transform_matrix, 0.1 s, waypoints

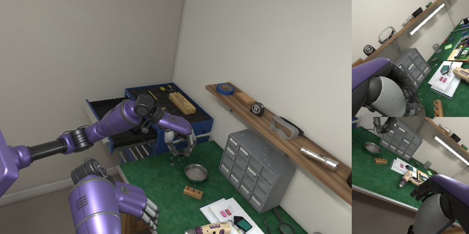R 656 94 260, 0 0 -100, 100 0 0, 168, tips 26 -18 216, 37 182 218, 7 183 219, -22 184 213, -49 181 180. L 974 444 316, 25 -4 -97, -95 16 -25, 26, tips 27 -55 218, 41 -107 220, 11 -108 220, -17 -75 98, -39 -73 89. Camera 525 -687 1290, 27 80 -53, 96 -23 14
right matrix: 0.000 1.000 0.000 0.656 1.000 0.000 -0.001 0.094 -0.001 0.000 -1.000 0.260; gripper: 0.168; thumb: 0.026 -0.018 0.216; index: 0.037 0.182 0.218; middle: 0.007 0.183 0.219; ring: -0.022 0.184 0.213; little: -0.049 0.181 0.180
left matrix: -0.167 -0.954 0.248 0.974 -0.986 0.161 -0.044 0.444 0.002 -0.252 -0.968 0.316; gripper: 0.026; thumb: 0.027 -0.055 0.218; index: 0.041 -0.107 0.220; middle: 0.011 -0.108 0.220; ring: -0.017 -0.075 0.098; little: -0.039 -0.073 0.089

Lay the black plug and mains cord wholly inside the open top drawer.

right matrix: 0.000 1.000 0.001 0.656 1.000 0.000 0.000 0.095 0.000 0.001 -1.000 0.260
left matrix: -0.086 -0.957 0.278 0.938 -0.996 0.083 -0.022 0.463 -0.002 -0.279 -0.960 0.336; gripper: 0.011; thumb: 0.029 -0.079 0.211; index: 0.039 -0.096 0.216; middle: 0.010 -0.096 0.215; little: -0.037 -0.072 0.089
